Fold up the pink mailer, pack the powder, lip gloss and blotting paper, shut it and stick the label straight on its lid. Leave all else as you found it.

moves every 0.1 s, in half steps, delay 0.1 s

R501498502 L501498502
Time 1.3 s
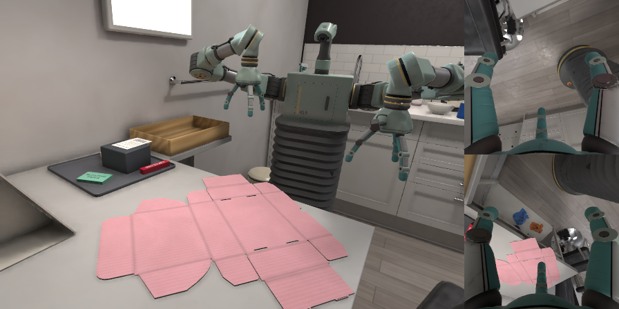C521 R515546501500600500592500461142t500418647i571541647m429541647e468512547 L604564420500600500408500539142t500582647i571459647m429459647e666512455

R501492502 L501492502
R501480502e500484497 L501480502e493484498
R501462502e500466497 L500462503e494466499
R501444502e502448499 L500444503e494450499
R502436503e503442498 L501436504e493444501
R502440503e503446498 L502440503e494448499
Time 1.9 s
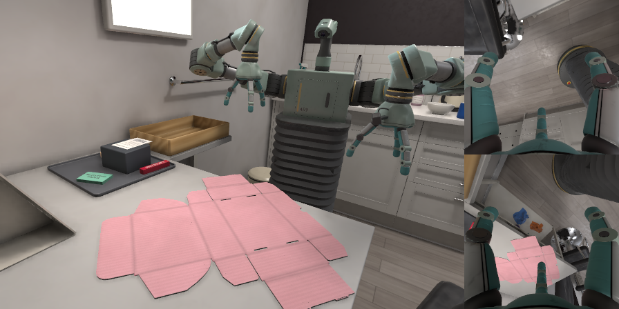C521 R515541500500600500592500461142t500418647i571541647m429541647e469507547 L604559420500600500408500539142t500582647i571459647m429459647e666507455

R501446502e500450497 L501446502e494452499
R500448503e500450497 L501446502e493452498
R500448503e500450497 L501448502e493450498
R500456503e498456497 L501454502e495456496
R502472503e498472497 Le498472497
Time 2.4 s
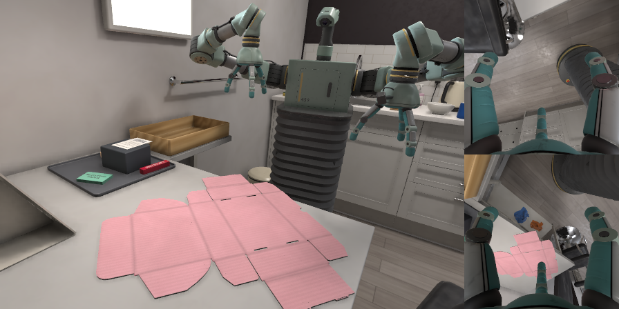C521 R515529500500600500592500461142t500418647i571541647m429541647e469495547 L604547420500600500408500539142t500582647i571459647m429459647e666495455

L501486502
R501496502
hold
hold
L501496504
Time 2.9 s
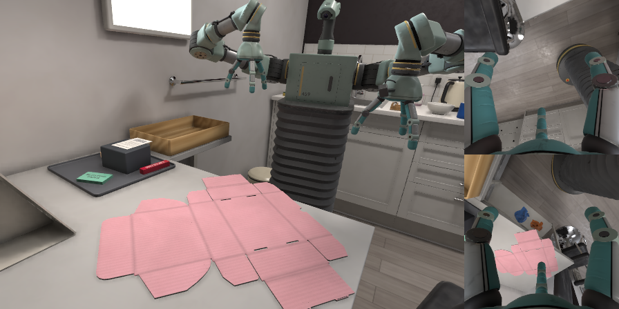C521 R515526500500600500592500461142t500418647i571541647m429541647e468492547 L604544420500600500408500539142t500582647i571459647m429459647e666492455

hold
hold
hold
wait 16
B501500499
B505501497
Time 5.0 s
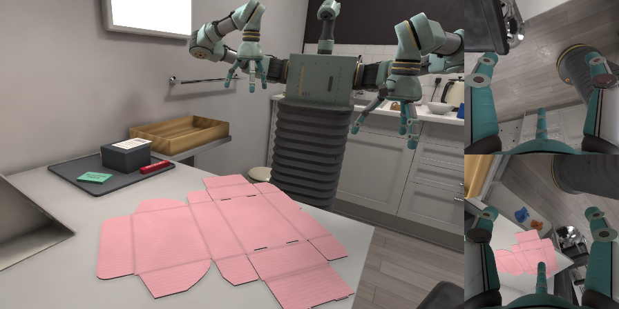C521 R515526500500600500592500461142t500418647i571541647m429541647e468492547 L604544420500600500408500539142t500582647i571459647m429459647e666492455

B512502494
B521503491
B528504488
B534504484
B540505481
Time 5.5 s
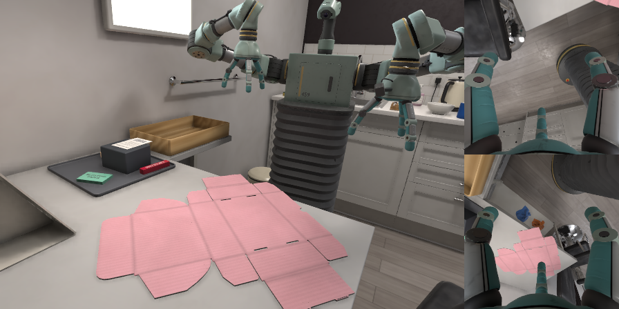C521 R511526495500600500591500459142t500418647i571541647m429541647e466492542 L599544413500600500409500541142t500582647i571459647m429459647e660492446

B545506479
B549506477
B551506476
B553506475
B553507475
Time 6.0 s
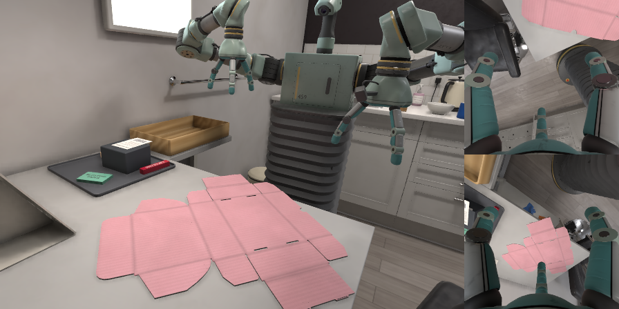C521 R499526479500600500587500452142t500418647i571541647m429541647e457492530 L579544390500600500412500548142t500582647i571459647m429459647e643492418

B553507475
B551506476
B548506478
B544506480
B539505482
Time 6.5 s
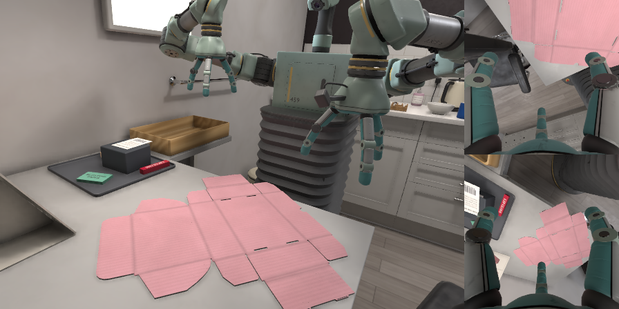C521 R482526462500600500583500444142t500418647i571541647m429541647e446491517 L555544366500600500417500556142t500582647i571459647m429459647e622492389

B534504484
B527504487
B520503490
B513502494
hold
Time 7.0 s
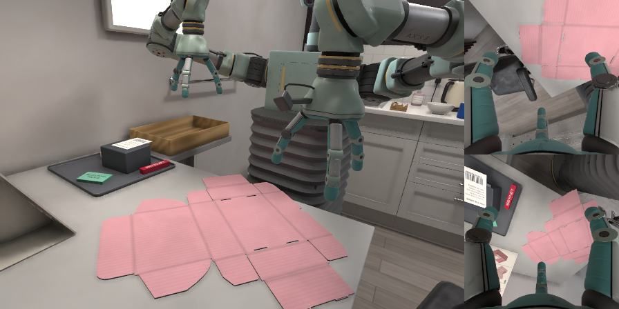C521 R472526453500600500580500440142t500418647i571541647m429541647e438491510 L539544353500600500420500560142t500582647i571459647m429459647e607491372

hold
hold
hold
hold
hold
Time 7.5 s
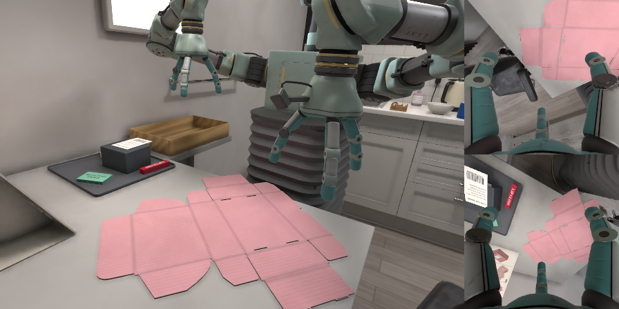C521 R472526453500600500579500439142t500418647i571541647m429541647e438491509 L538544353500600500421500561142t500582647i571459647m429459647e606491371

R509514485500492500500t500502501i497498501m503498501 L504508515500486500500t500497501i497502502m503502502
R522526473500486500500t500507502i491495503m509495503 L510516530500474503500t500491503i488507504m512507504
R531538461500480500500t500503501i497498501m503498501 L513522540500464503500t500495500i496502500m504502500
R533542457500478500500t500509502i488493503m512493503 L513524543501460504500
R531542456500478500500t500500498i502501498m498501498 L512526541501460504500t500500498i502499497m498499497
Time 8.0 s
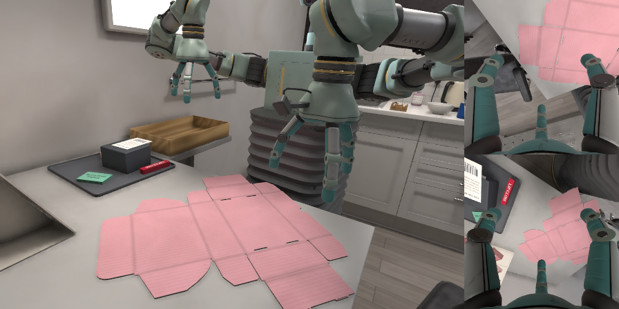C521 R474530449500600500583500444136t500423648i565538649m435538649e438494505 L539547356499600500414499551132t500575648i563463649m437463649e608494370

R530544457500478500500t500502500i497499500m503499500 L510526543501460504500t500498499i499501498m501501498
R530542457498478501500t500512502i485491502m515491502 L510526543501460502500t500496499i497502499m503502499
R530544457498478501500t500503499i500500498m500500498 L510526545501460502500t500496501i496503501m504503501
R530542457498478501500t500500499i502501499m498501499 L511526544501460502500t500486502i482510503m518510503
R530544457499478498500t500506500i495497500m505497500 L511526544501460504500t500497500i496502500m504502500
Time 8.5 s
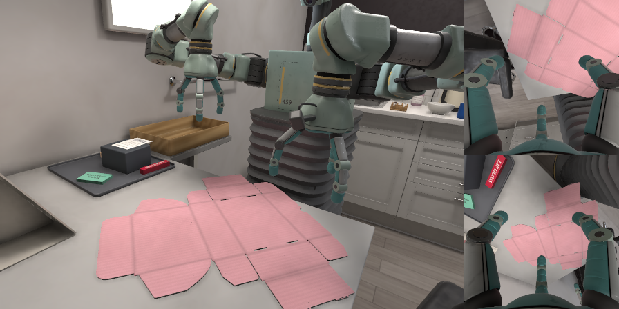C521 R480539439500600500591500459113t500433649i554531650m446531650e440499494 L541553365497600500403497524128t500572647i562464647m438464647e613500369

R530542457499478498500t500500499i501500499m499500499 L510526543501460504500t500500499i499500499m501500499
R530544457500478500500t500508500i490494500m510494500 L510526543501460504500t500503499i502499498m498499498
R530542457500478500500t500499498i505503498m495503498 L510528543501458502500t500498499
R530542457500478500500t500507500i496498500m504498500 L510526543502458503500t500495500i497502500m503502500
R530542457500478500500t500497499i505503498m495503498 L509528544501460502500i497502500m503502500
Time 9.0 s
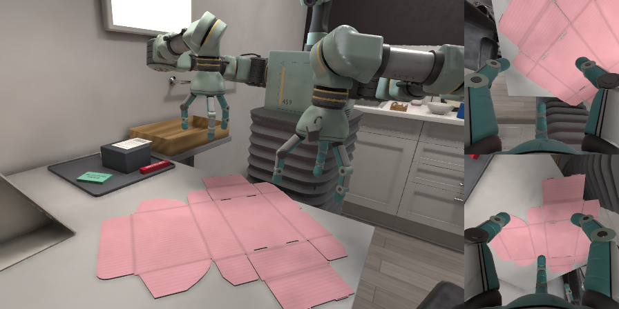C521 R486549429500600501597500474108t500436648i553530649m447530649e444504483 L543559373495600499400495494114t500567647i555468647m445468647e616506368

R530542457497478500500t500499499i501501498m499501498 L507526542501460504500t500490501i488507501m512507501
R530542457497478500500t500501499i500500499m500500499 L506526544500460503500t500498500i498501500m502501500
R528542458497478500500t500502500 L505526542501460504500t500498500i497502500m503502500
R528544458500478500500t500505500i496498500m504498500 L502526542500460503500t500500499
R528544458500478500500t500502500i498499500m502499500 L499528541501460502500t500497500i497502500m503502500
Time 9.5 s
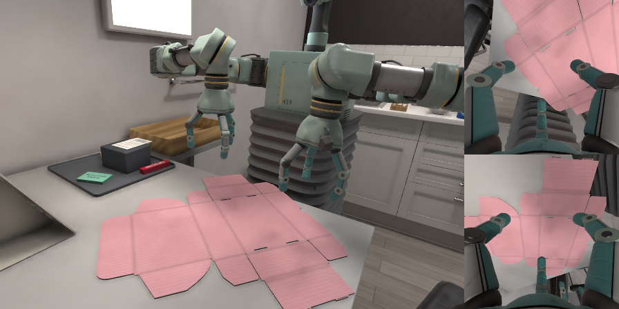C521 R492559419500600500600500490110t500437647i555532647m445532647e449509474 L544565382493600498407492465099t500560647i549472647m451472647e617512368

R530544457500478500500t500504500i495497500m505497500 L496526541501460502500t500495500i497502500
R530542457498478501500t500501500i498499500m502499500 L495526542502460503500t500495500i496502500m504502500
R530542457498478501500t500503500i494496500m506496500 L493526540501460504500t500496500i496502500m504502500
R528542458498478501500t500510500i485492499m515492499 L491526540501460504500t500497500i496502500m504502500
R528542458499478498500t500501500i498499500m502499500 L489526539500460503500t500497500i496502500m504502500
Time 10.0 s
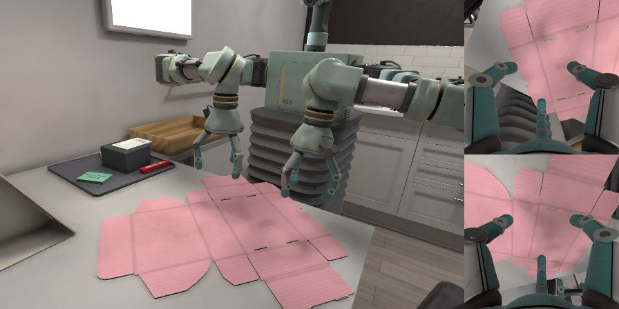C521 R498568409500600500600500507100t500441647i550529647m450529647e456514465 L544571390492600496421491439089t500554647i545474647m455474647e614519368

R528542458499480498500t500507500i492495500m508495500 L485528539500460503500t500493500i496502500m504502500
R530542457499480498500t500498500i506503500m494503500 L484528538500460503500t500496500i496502500m504502500
R530542457500478500500t500501500i503502500m497502500 L481526537500460503500t500495500i496503498m504503498
R528542458498478501500t500499500 L481526537502460503500t500495499i496502497m504502497
R527542459498478501500t500501500i500500499m500500499 L478526537502460503500t500495498i496503495m504503495
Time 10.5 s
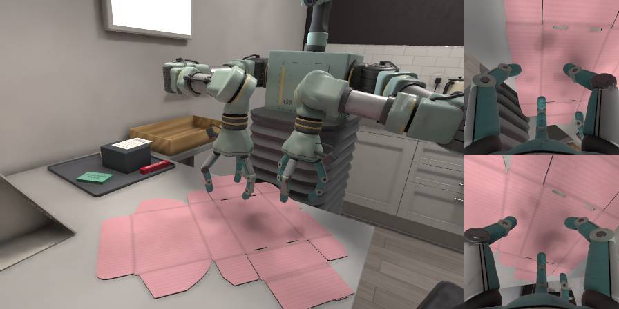C521 R504578400500600501597499522089t500447647i545526647m455526647e464519457 L541578397491599494443489419076t500547647i539478647m461478647e607526368

R525542463498480501500i499500500m501500500 L478528537502460503500t500495496i497502495m503502495
R521542471500484500500t500501500 L475526537500460503500t500495494i496502494m504502494
R514540482 L473526536500460503500t500495495
R507536492 L473526536500460503500t500495494i496502494m504502494
R503536500 L473528536500460503500t500496495e454524513
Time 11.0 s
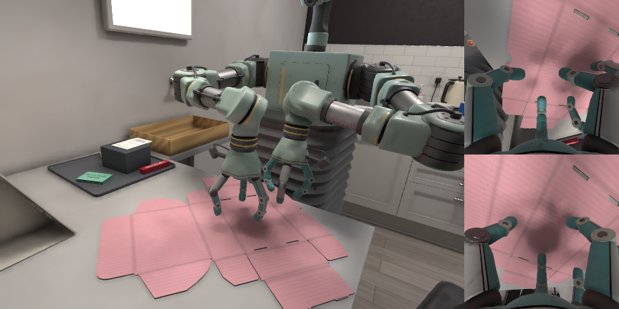C521 R509588392500600501594500535089t500448647i545526647m455526647e472524451 L536584405491599492469489405059t500538640i532481639m468481639e598533371

R500532503497500500500 L475528537500460503500i496502495m504502495e456514511
R500526503 L475528537500460503500t500498497e457510510
R500518503 L476524534500462503500t500498497e457506510
L483516523500474503500t500497498m501501500e471504508
Rm499500500 L490508513501486502500t500499502i496503499m504503499
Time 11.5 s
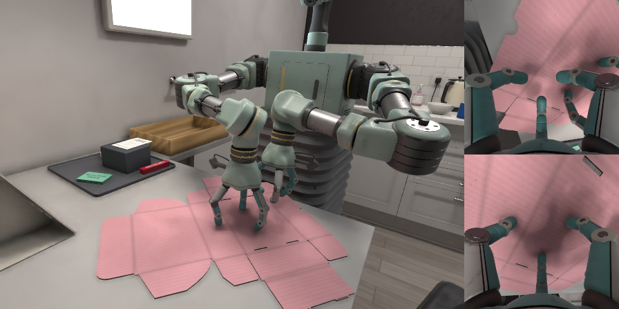C521 R509593391500600500593500536088t500448647i545526646m455526646e472527451 L531590412491599489498489401049t500533634i527484632m473484632e588537373

Ri500499501 Lt500501501i500501500m500501500
Lt500499499i498501499m502501499
Rm499499501 Li501499501m499499501
hold
Rt500501500
hold
L500496500
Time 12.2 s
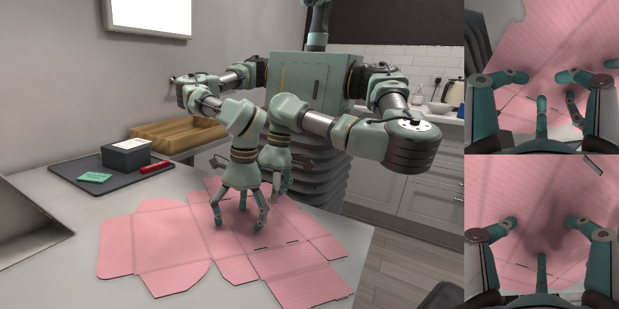C521 R509593391501600500593499536088t500448647i545526646m456526646e473528451 L529591414491599489505490401045t500531633i526485633m474485633e587537374

Rm498499501
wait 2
R493512498500490503500 L501498502
R487512490500480503500i499499502
R482512483500470503500t500501500
R478512479500468503500m497500501
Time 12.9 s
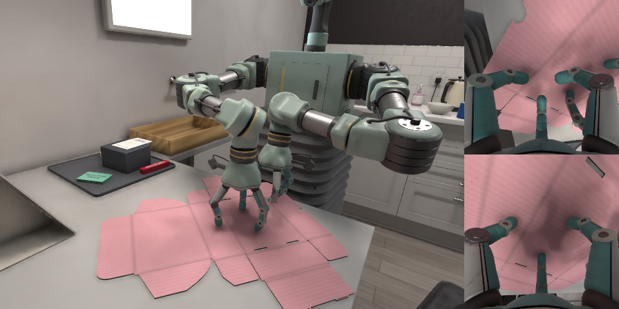C521 R509593391501600500592499540089t500448647i546529646m456526646e473527451 L529591414491599489505490401045t500531633i526485633m474485633e587537374

R476512478498468501500i498493501m497499501
R476512478497468502500t500499500i497492501
R476512478497468502500t500502500i499494500m502495500
R477512477498468504500t500505500i495492500m509492499
R477512477497468502500t500509499i490490499m513490498
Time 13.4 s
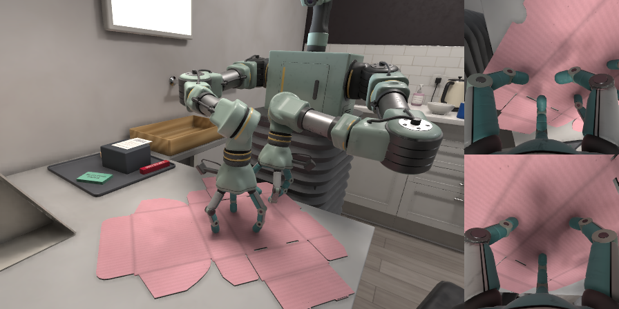C521 R506593386501600501580498560091t500450646i547532647m455529647e475525449 L530591414491599489505490401045t500531633i526485633m474485633e587537374

R478510479497468502500t500504500m510493500
R478510479498468501500t500499500m503497500
R480508480498470501500t500495501i497495501m498500501
R483508488498478501500t500494501i501497501m496500501
Rt500494501i503498501m496500501
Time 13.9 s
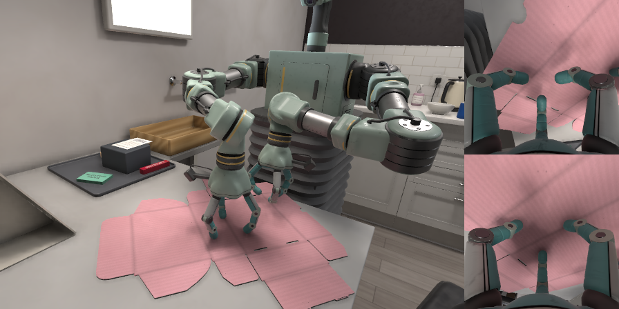C521 R502593381501600501565499576073t500457646i539526646m463524646e478524447 L530591414491599489505490401045t500531633i526485633m474485633e587537374

Rt500495501i503499501m496500501
R496510501t500496500m496500500
Rt500496500i504499500
Rm496499500
R498512501 L505498509501512504500
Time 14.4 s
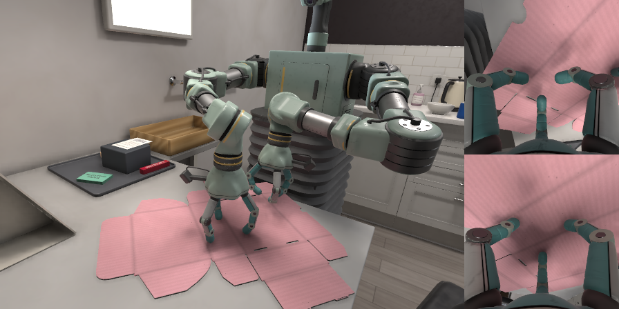C521 R501593380500600501561499579081t500451646i540526646m460526646e479523446 L530591413491599489505490401045t500531633i526485633m474485633e587537374

R497514502i503499501 L511496524505532509500
R498518501m497499501 L519496538508550517500
R500522503 L524496544510562520500
R500524503 L527498548512564521500
R498524504 L525498546512566521500
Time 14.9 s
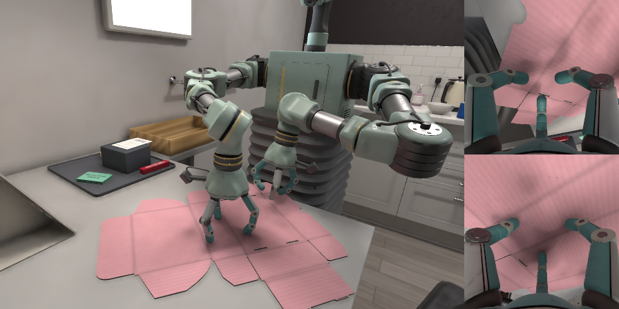C521 R501593380500600500561500579083t500451646i542526646m458526645e479524446 L532591419482598496482493402045t500531633i526485633m474485633e592539373

Rm498500501 L524496547512566521500
L523496546512566521500
L523496546512566521500
L523498546512564521500
L521500544510562520500
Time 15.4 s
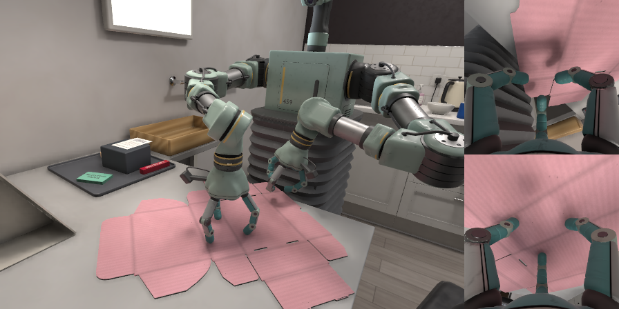C521 R501593380500600500561500579083t500451646i543526646m458526645e479524446 L537590429470594516439494421045t500531633i526485633m474485633e605543372

L519506541509556518500
L513518530508544514500
L507532519505526509500
L496536505
L488528497
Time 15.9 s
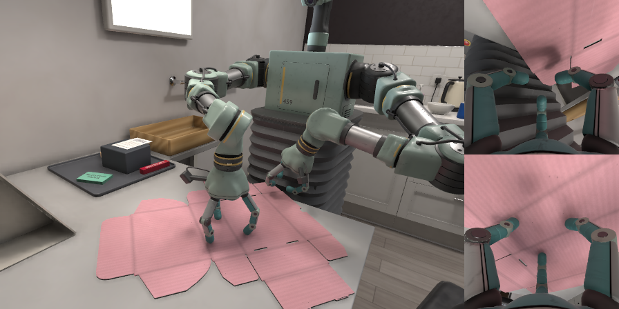C521 R501593380500600500561500579083t500451646i543526646m458526645e479524446 L541593437468588534415489449045t500531633i526485633m474485633e614547374

L477512493
L473496491
L476480488
L481466485501500502500e491472489
L484454479505500504500i499504499
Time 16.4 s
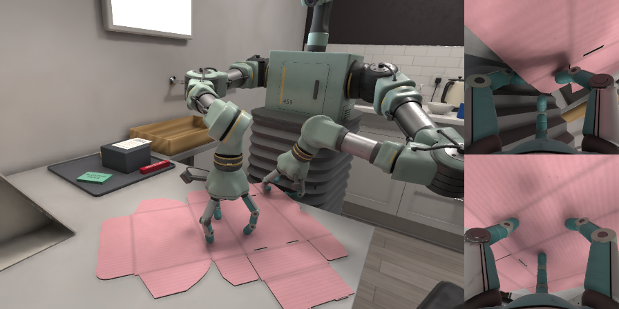C521 R501593380500600500561500579083t500451646i543526646m458526645e479524446 L537595436468588534414489450047t500531633i527482634m474485633e612548374

L489448473506500505500i499503498
L487444464509500508500i498504498
L485444454510500510500
Rt500499500 L477446444511500511500i497505497
Rt500499500i501500501m497500503 L468452436513500513500
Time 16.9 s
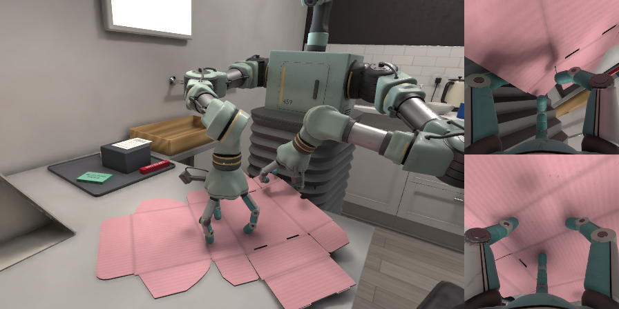C521 R501593380502600500561499579084t500450646i544526646m459526644e479524446 L535586430464585539415488449047t500531633i528482634m474485633e615542372

Rt500499500i501500500m495500504 L459464431511500511500
Rt500499500m494501504 L454478427507500509500i497507497
Ri502501500m493501504 L443496430i496509496
Rm492501505 L436514440501502504500
Rm492501505 L442518454i496511496
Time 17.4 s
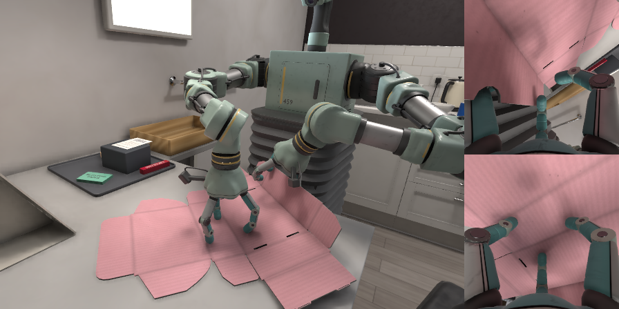C521 R501593380503600499561498579085t500449646i544526646m459525644e478524447 L527580417458579545416486447048t500531633i527478634m474485633e618540372

Ri502502501m492505505 L460512471i497516496
Ri502504501m490508504 L479502483497502502500i497519495m501497499
Rm489510503 Li497522494
Ri502505502m489511502 L505490504i496521494m501496500
Rm488512501 L530480522i499515496m500499500
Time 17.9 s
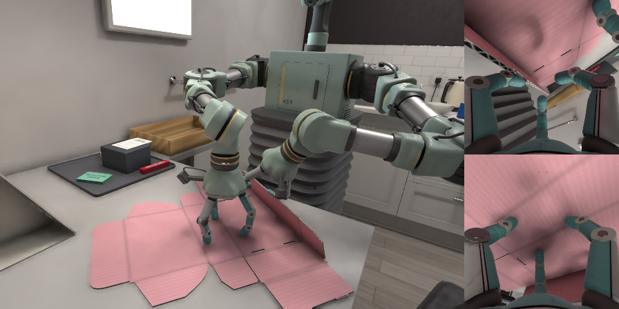C521 R500593380502600500561499579083t500448646i545523646m458519647e478524447 L520582412458579546416486447045t500531633i525482631m474485632e613541372

R505502516i502505502m487513501 L550466535i501510498m499500500
R505458529i502505501m487514500 L558452539497500500500i502507500
R503430546500502503500t500502500i500504501m491512500 L556452523498490494500t500499500i503500503m500501500
R498420557498506504500i498499500m502502499e446456534 L549464498499474486500i503496504
R499438571498508501500t500505500i498497499m503498499 L543482474500458477500t500501500i498491503m501501500
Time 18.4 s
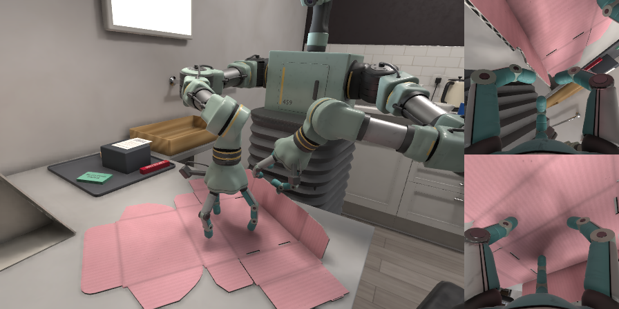C521 R500588383501600500561499579095t500449646i546528647m447532648e475520448 L529575416458579544417485447043t500531633i526496629m473484632e620537371

R503458579500510500500i498497499m506495499 L538494458500448474500t500499500i499492502
R504468580502510499500t500505500i497497499m507494499 L536500449500444474500i499494501m501501500
R504472580502510499500i496497499m509494499 L536504445502444476500
R504470580500510500500t500504498i496497500m510494498 L534504443502444476500t500498499i499499500m502501500
R504470583500510500500i496497499m504497500 L534504443502444476500t500499500
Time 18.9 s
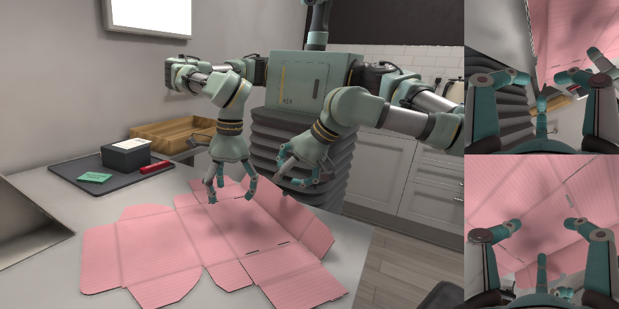C521 R501579398500600500566500575080t500455646i541524646m456526646e463515458 L537574407459586530439498421043t500530633i525486632m474485632e629532371

R504470583500510500500t500505495i496498497m504497498 L534502443500444474500t500498500i498501500
R503472586503510500500t500502498i496498497m504497497 L534502443500442474500t500496499i495503498m504502498
R505474582502510499500t500507499i490495498m511493497 L533502444500442474500t500499500i499501500m501501500
R510478578502510499500t500501498i497498496m503498496 L534504443500442474500t500497499i496502499m504502499
R519484574502512499500t500503494i497498494m503499494 L533504444500444474500t500501500i500500501m500500501
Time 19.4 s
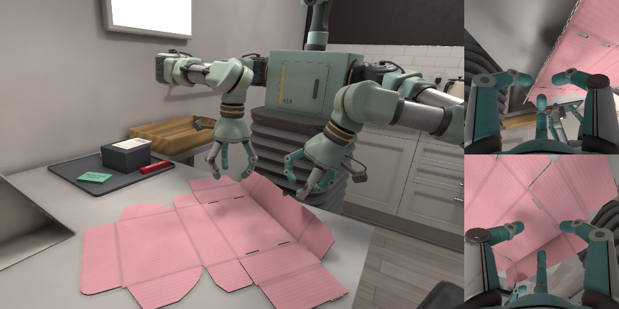C521 R502573415500600500572500570062t500461643i534520643m466519643e454513467 L545575394466593514478507403035t500526632i522488631m477487631e633529372

R530490568500510500500t500502494 L533504444500444474500t500500501i501499501
R543498563500510500500i498499494m502499494 L533504444500444474500t500500501i501499501
R553508555500510500500t500501498i497498494m503498494 L533502442500444474500m500500501
R562514551502510499500t500502498i496498496m504498496 L534502443500444474500t500498499i498501499m502501499
R567518547502510499500t500502498i496498498m504498498 L533502442500444474500t500499500i499500500m501501500
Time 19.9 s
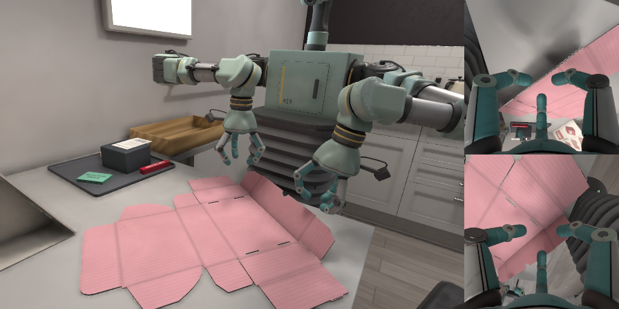C521 R508572429500600499577501564052t500465636i529517634m471517634e452514470 L552577381480598504520508402035t500526633i522487632m478487632e634526371

R568518546500510500500t500505497i496498499m504497499 L532502443500444474500t500499499i499501499m501501499
R569520547500510500500t500503498i496498500m504497500 L532504443502442476500t500497499i496502499m504502499
R569520547500512500500t500505499i496497500m504497500 L527502454501452479500t500499500i499501500m501500500
R569520547502510499500t500502500i497498500m503498500 L518500474t500498500i497502499m503502499
R558514539500508500500t500502500 Lt500501501i502499501m498499501
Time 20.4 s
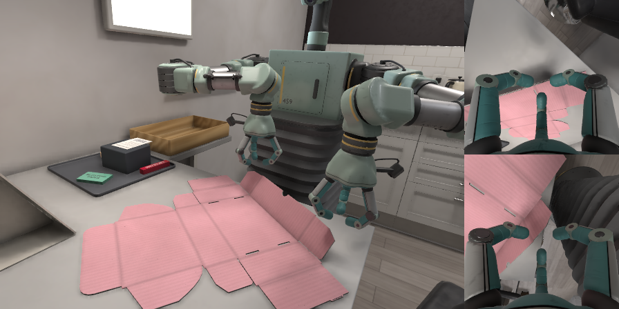C521 R523576438500600500582500558039t500470633i523514633m477513633e458520463 L559578368497600500559502419029t500523632i519489631m481489631e631523371

R535508526t500503499i497499499m503499499 L500496500499498498500
R514502512500502500500t500506498i494496497m506497497 Lm498499501
Rt500503500i499500500m500500501
Rt500502499i498498499m502498499 L500498503
Rt500500501i503502501m497501501
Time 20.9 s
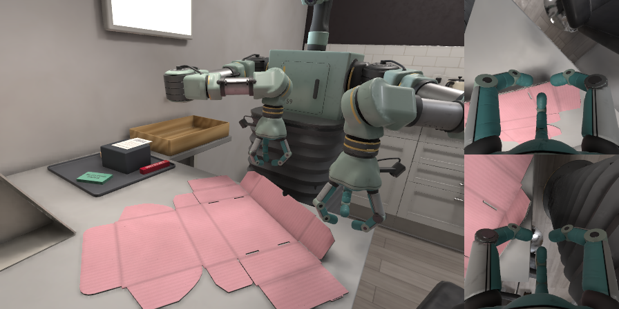C521 R531578443500600500584500555028t500476631i518510631m482511631e463524458 L561578367500600500563500422032t500524633i520488632m479488632e631522370

Ri502501501m498501501
hold
R501496504
L499496506
hold
hold
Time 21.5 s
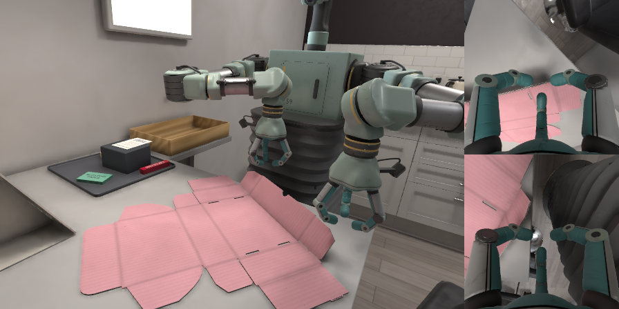C521 R531578443500600500584500555031t500476632i520512632m479512633e463524458 L561578367500600500563500422032t500524633i521488632m479488632e631522370

hold
R474510502500492500500 L491516507500490500500
R450524501500484500500m501500500 L482536509500484500500t500499500m501500500e478522497
R438542495500484500500 L471554505500484500500e469528496
R447552490t500505500i497498500m504498500 L466556496t500495500i497502500m503502500e465532497
R461550489i496498500m504497500 L474544492t500495500i496502500m504502500
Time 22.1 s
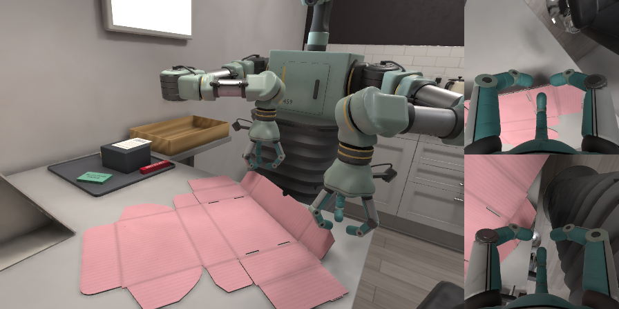C521 R525582443500600500580500560031t500476632i520512632m480512633e458525463 L558583368500600500568500426031t500523633i521488632m480488632e628525370

R474540490t500504500i496498500m504497500 L482528493t500496500i496502500m504502500
R486524495t500503500i496498500m505497500 L493514498t500497500i496502500m504502500
Rt500503500i496498500m505498500 Lt500497500i496503500m504502500
Rt500498500i496497500m505498500 Lt500496500i496503500m499500500
Ri496497500m505497500 Lt500496499i496503500m499500500
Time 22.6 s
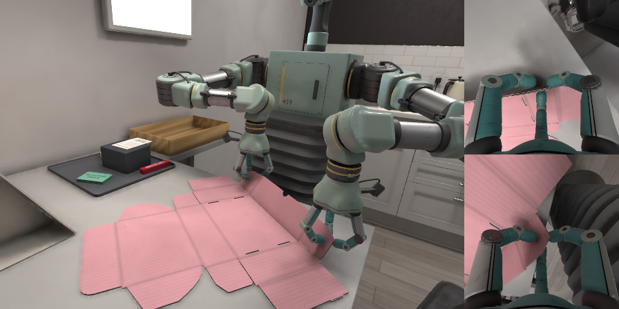C521 R519589441500600500579500561018t500482632i515510633m486508633e455529468 L554590366500600500569500427019t500517633i515491632m485491632e625529370

Ri496496500m505497500 Lt500495499i496502500
R498498501i496497500m505497500 Lt500495499i496502500
Ri495497500m505497500 Li496502500
Ri495497499m505497499 Lt500495499i496502500
Ri495497499 Lt500495499i496502500
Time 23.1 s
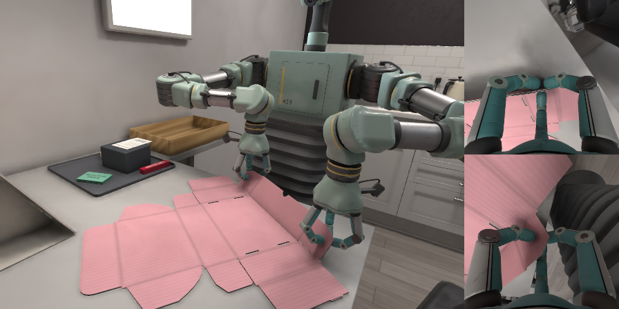C521 R519590440500600500579500561010t500480633i510506633m493504633e455529468 L554590366500600500569500427012t500512633i509495633m484490632e625529370

R497498502t500502500i498499499m501499499 Lt500495499i496502500
R480496497500490500500t500507497i493496494m507497494 L500496513500492500500t500494500i496502500
R461496492500480500500t500511494i488493489m512493489 L498494524500486500500t500498498i497502498m502502499
R447494488500470500500t500513492i485491485m516491485 L499494531499482498500t500497496i496503495m505503497
R442496487499468498500t500510494i485492487m515492487 L498494534499480498500t500496496i494504495m507503497
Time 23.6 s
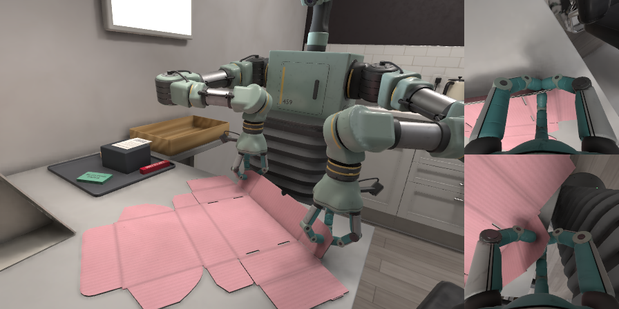C521 R516589440500600500576500565004t500483631i507504632m495502632e453527469 L554590367499600500571501430007t500508634i505496634m483491632e625529370

R441496485499468498500t500510495i485492487m515492487 L497494532500480500500
R441498485500468500500 L498494534500480500500t500495498i495504497
R439496484500466500500i484493488m515493488 L498494534500480500500i494505496m505502498
R442496484500466500500t500509495 L498494534500480500500t500494496i494505495
R441496482500466500500 L498494534500480500500i493505494m506502497
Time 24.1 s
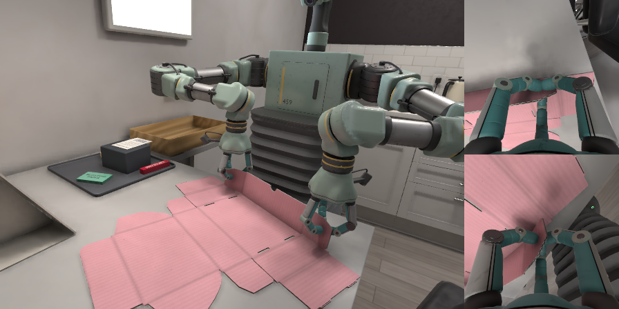C521 R504589437500600500559500581001t500486631i507502631m496501631e447522477 L554589374500600500581500441002t500507633i504496632m487493631e625531370

R442496484500468500500t500510495i483492487m516492487 L498494534500480500500t500493495i492506493m506503496
R441494485500468500500t500510494 L498494534500480500500m507503496
R443494486500466500500 L498492530500484500500t500492495i491507492m507504495
R456490479500452500500m517492486 L488488514500512500500i490507492m508505495
R471486469500436500500 L476484496500546500500t500492494i490508491m509505494
